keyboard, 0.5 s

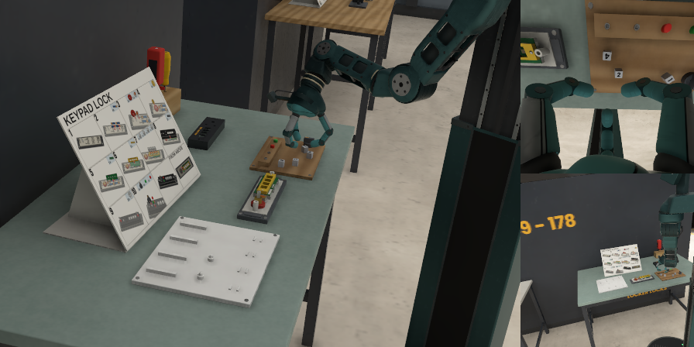R 168 665 1716, 0 100 0, 66 0 75, 44, tips 0 -30 137, 27 15 136, -26 15 137. Base. Camera 744, 4 40 91, 100 -9 0

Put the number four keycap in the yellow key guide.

> a40 f26 w3 e6
